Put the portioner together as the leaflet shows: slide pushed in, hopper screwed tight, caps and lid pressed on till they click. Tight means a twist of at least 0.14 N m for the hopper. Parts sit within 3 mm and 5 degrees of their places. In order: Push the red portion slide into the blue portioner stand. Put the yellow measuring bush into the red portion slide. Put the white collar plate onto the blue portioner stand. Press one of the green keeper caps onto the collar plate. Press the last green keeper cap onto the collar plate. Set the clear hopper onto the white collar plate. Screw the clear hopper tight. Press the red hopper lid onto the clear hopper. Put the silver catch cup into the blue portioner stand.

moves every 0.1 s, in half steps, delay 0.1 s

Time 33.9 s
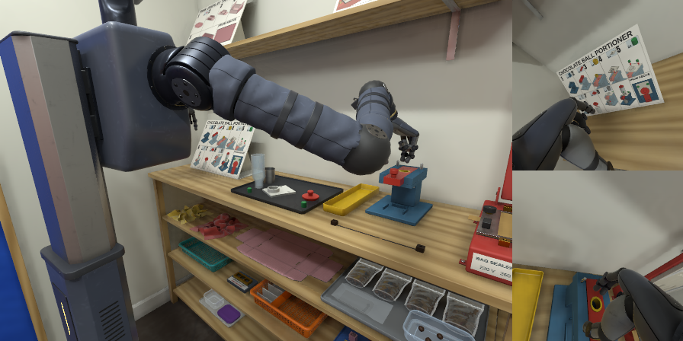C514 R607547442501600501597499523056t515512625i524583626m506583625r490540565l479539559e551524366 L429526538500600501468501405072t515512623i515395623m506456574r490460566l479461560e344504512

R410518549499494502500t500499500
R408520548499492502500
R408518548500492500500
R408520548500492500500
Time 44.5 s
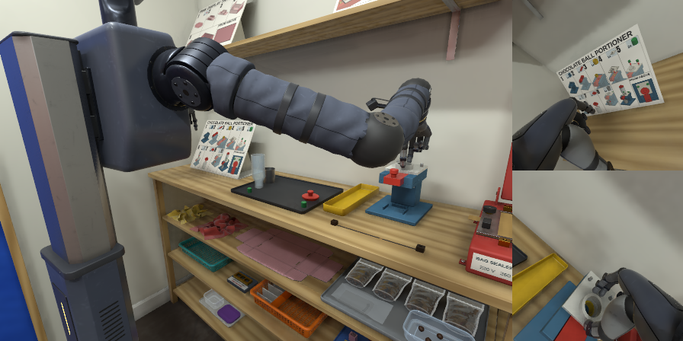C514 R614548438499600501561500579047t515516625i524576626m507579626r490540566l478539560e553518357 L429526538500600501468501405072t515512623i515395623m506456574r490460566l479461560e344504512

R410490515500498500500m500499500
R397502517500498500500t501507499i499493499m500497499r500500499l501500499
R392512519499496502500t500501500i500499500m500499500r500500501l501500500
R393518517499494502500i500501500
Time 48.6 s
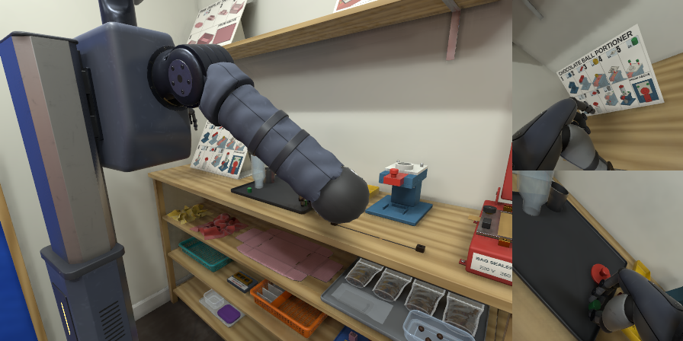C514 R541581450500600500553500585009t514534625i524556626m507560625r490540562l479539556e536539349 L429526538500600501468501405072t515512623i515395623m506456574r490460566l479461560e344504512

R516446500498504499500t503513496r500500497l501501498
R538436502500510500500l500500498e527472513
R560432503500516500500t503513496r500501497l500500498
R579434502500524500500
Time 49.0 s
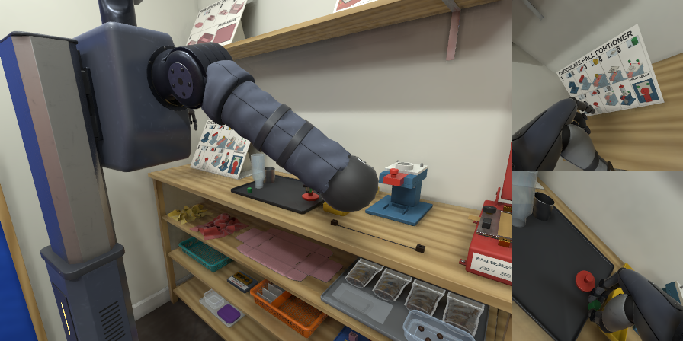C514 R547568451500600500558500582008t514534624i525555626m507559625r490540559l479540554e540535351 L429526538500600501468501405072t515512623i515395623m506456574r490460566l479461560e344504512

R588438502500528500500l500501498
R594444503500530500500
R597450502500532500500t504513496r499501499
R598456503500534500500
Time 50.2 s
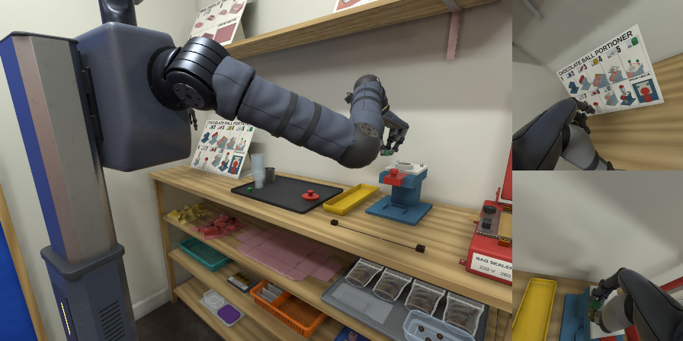C514 R610542452499600499596501528008t515534624i525556626m506559625r490543556l478542551e553524377 L429526538500600501468501405072t515512623i515395623m506456574r490460566l479461560e344504512

R547506501501510498500
R525504500
Rt503515495i497490496m499494497
R500500500t503514496i498491497m499495498
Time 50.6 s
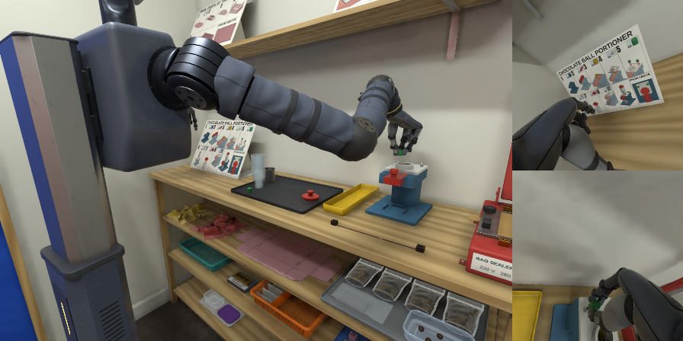C514 R618543452499600500597501522008t515534624i525556626m506559625r490543556l478542551e554521383 L429526538500600501468501405072t515512623i515395623m506456574r490460566l479461560e344504512

Rt503513496i498492497
Rm500496498
hold
hold
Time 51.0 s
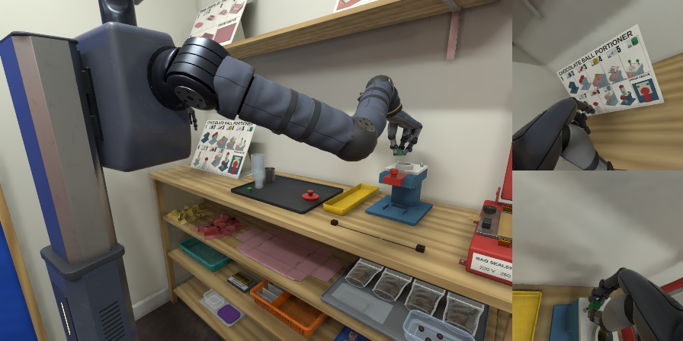C514 R618543452500600500597500522008t515534624i525556626m506559625r490543556l478542551e553521382 L429526538500600501468501405072t515512623i515395623m506456574r490460566l479461560e344504512

R497510501
R495522502501500498500
R496524500
R500518500
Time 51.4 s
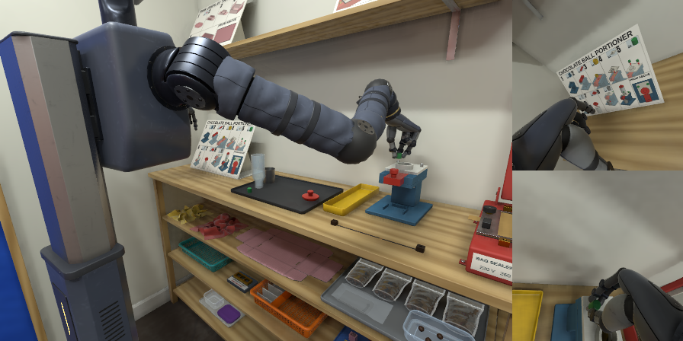C514 R617546453500600500597500522008t515534624i525556626m506559624r490543556l478542551e553523382 L429526538500600501468501405072t515512623i515395623m506456574r490460566l479461560e344504512

R500514500
R499516502
R500514500
R500514500
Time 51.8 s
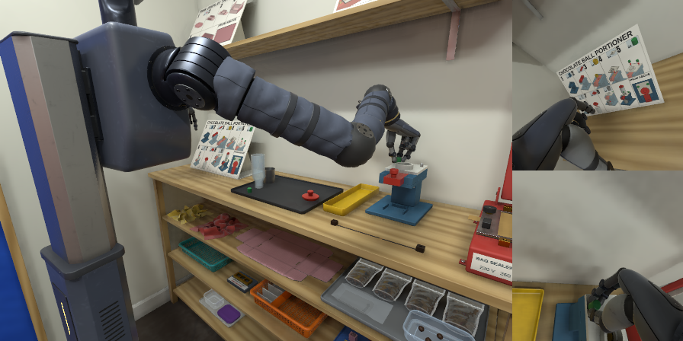C514 R618549453500600500597500522008t515534624i525556626m506559624r490543556l478542551e552524381 L429526538500600501468501405072t515512623i515395623m506456574r490460566l479461560e344504512

R498516499t503514496i497491497
R500518500t503516495i497490496m500495498
R500518500t503517494i497489496m500494498
Rt504518494m500493497
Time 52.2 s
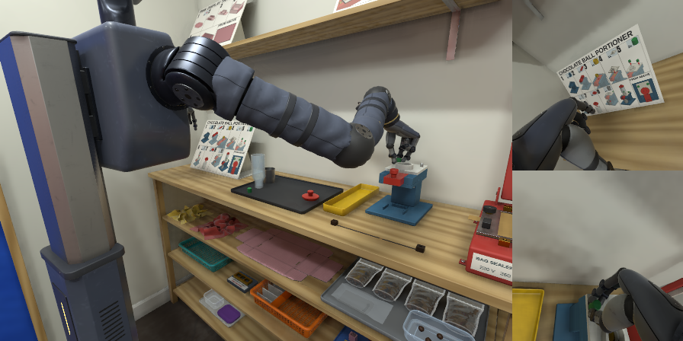C514 R618550453501600501597499522008t515534624i524556626m506559624r490543556l478542551e552525381 L429526538500600501468501405072t515512623i515395623m506456574r490460566l479461560e344504512

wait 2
R500510500
R500504500t503513496i498492497m500495498
R500502500t501504499i499497499m500498499
Rt500499500i500501500m500501500
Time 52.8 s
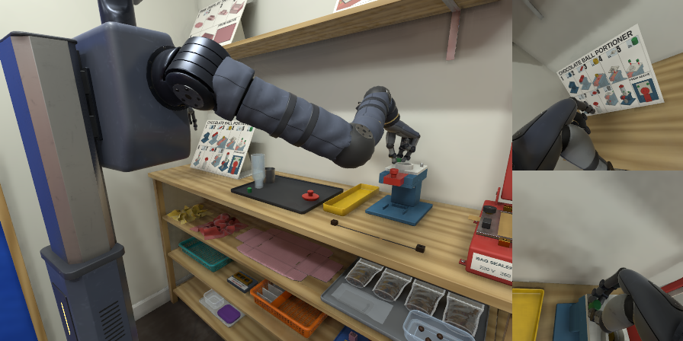C514 R618550453501600501597499522008t515534624i524556626m506559624r490543556l478542551e552525381 L429526538500600501468501405072t515512623i515395623m506456574r490460566l479461560e344504512

Rt500498500i500502500m500502500
Rt500497500i500503500m500504500
Rt500496500i500504500m500504500
Rt501493500i500514500m500511501r500498504l500499503
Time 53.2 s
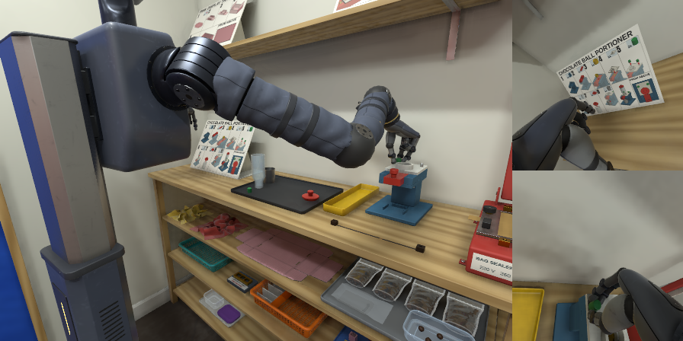C514 R617550453501600500597499522013t514531625i524558626m506562624r490543556l478542551e552525381 L429526538500600501468501405072t515512623i515395623m506456574r490460566l479461560e344504512

Ri499515499m500508501r500499503
Ri500514499m500503501r500498507l501498506
Ri499508499m500499500r500500504l500499503
Ri500499500r500500504
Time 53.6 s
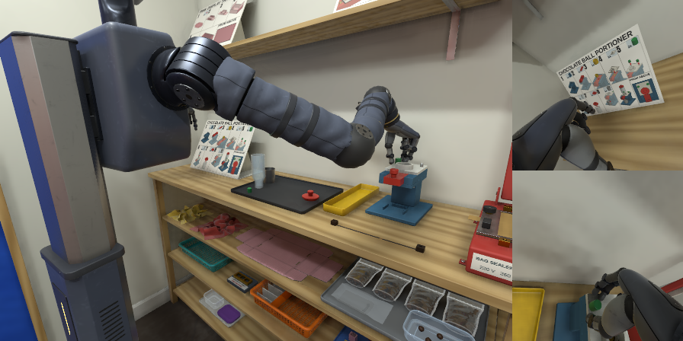C514 R617550453501600500597499522031t515526624i524573625m506569625r490541561l478540555e552525381 L429526538500600501468501405072t515512623i515395623m506456574r490460566l479461560e344504512

Ri500495501m500499500r500500502l500500502
Rt500504499i500500501m500498499r500499503l501500503
Rt501510498i500499500m500495499r500499500l501500501
Rt501513497i499498499m500494498r500500497l501501498
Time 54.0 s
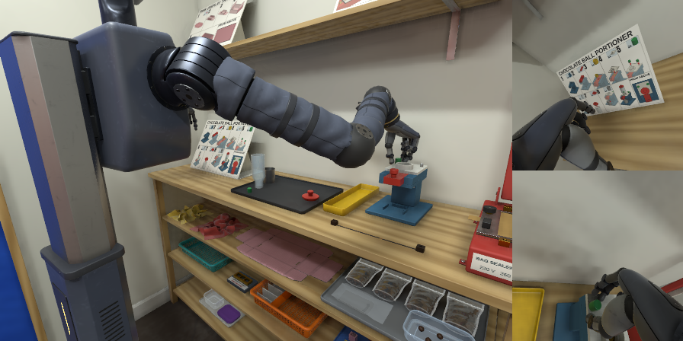C514 R617550453500600500597500522028t515527624i524571626m506568625r490541565l479539558e552525381 L429526538500600501468501405072t515512623i515395623m506456574r490460566l479461560e344504512

Rt500497501i500496500m500502501r500500501l500500501
R500494500t499490501i500499500m500506501
R498474499t499488502r500500502l500500502
R486458504t500494500r500500501l500500501
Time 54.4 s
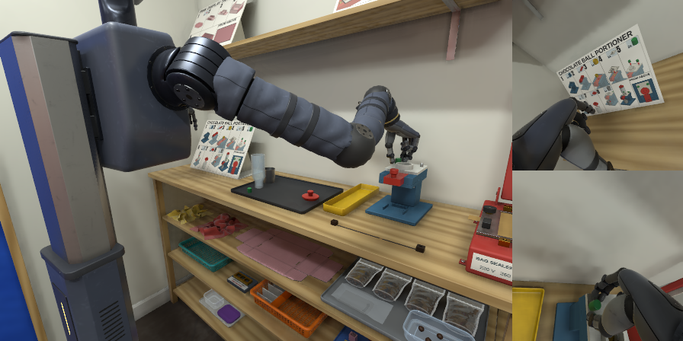C514 R617549453500600500597500522027t515526624i523569625m506569625r490540565l479539559e552524381 L429526538500600501468501405072t515512623i515395623m506456574r490460566l479461560e344504512

R460456515t500498500e505488503
R431462522500502500500
R410472528
R399482534499504502500
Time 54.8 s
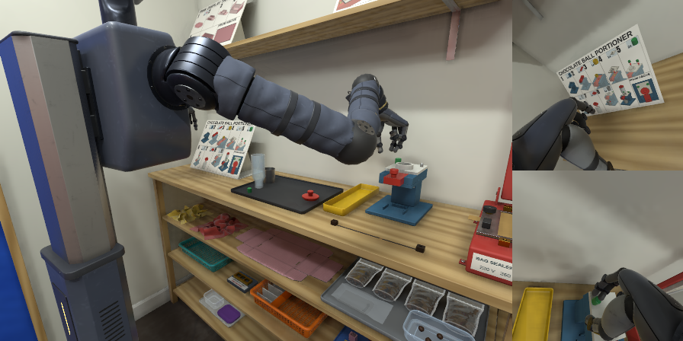C514 R607540456501600501598499521032t515523624i523570625m506570625r490540566l478539559e553523382 L429526538500600501468501405072t515512623i515395623m506456574r490460566l479461560e344504512

R394490536499506502500
R394492536499506502500
R394496536499506502500
R397496535499506502500
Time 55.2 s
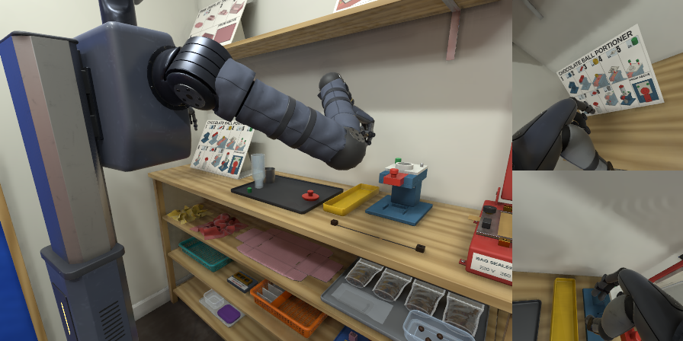C514 R584538464501600500598499518032t515523624i523570625m506570625r490540566l478539559e550527387 L429526538500600501468501405072t515512623i515395623m506456574r490460566l479461560e344504512

R406496531500506500500e490504540
R413496530500504500500e519458519
R410500531499504502500e541412513
R404502530499508502500e540392526
